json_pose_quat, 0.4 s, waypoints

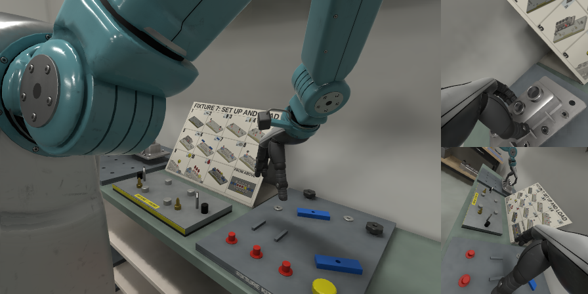R 401 -301 155, 0 0 -100, 73 68 0, 96, tips 15 -12 123, 21 106 124, 4 106 125. L 670 353 91, 0 0 -100, -98 20 0, 50, tips 15 -15 124, 21 -80 125, 4 -81 125. Base. Camera -76 -456 355, 84 49 -25, 51 -86 4
{"right": {"position": [0.401, -0.301, 0.155], "rotation": [0.002, -0.401, -0.916, -0.001], "gripper": 0.096, "thumb": [0.015, -0.012, 0.123], "index": [0.021, 0.106, 0.124], "middle": [0.004, 0.106, 0.125]}, "left": {"position": [0.670, 0.353, 0.091], "rotation": [0.001, -0.634, 0.774, 0.000], "gripper": 0.050, "thumb": [0.015, -0.015, 0.124], "index": [0.021, -0.080, 0.125], "middle": [0.004, -0.081, 0.125]}, "base": [0.000, 0.000, 0.000]}

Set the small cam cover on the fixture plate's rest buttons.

{"right": {"position": [0.400, -0.301, 0.155]}, "left": {"position": [0.577, 0.243, 0.143], "rotation": [-0.001, -0.633, 0.774, -0.001], "gripper": 0.035, "thumb": [0.017, -0.038, 0.120], "index": [0.020, -0.064, 0.122], "middle": [0.004, -0.071, 0.123]}}
